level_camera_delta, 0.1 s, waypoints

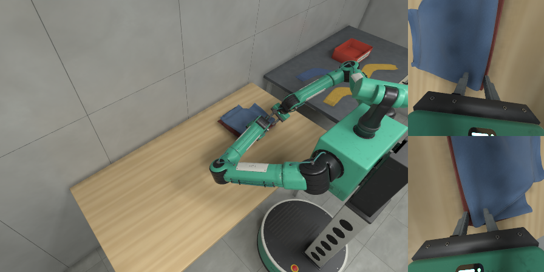R 421 1222 1182, -35 92 18, -60 -37 71, 36. L 271 1224 1054, -12 91 39, 60 38 -71, 36. Base. Camera 1287, -1 76 65, 100 1 0

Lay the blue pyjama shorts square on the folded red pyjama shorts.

R512499487500500501500 L511499487499500500500 B500499500
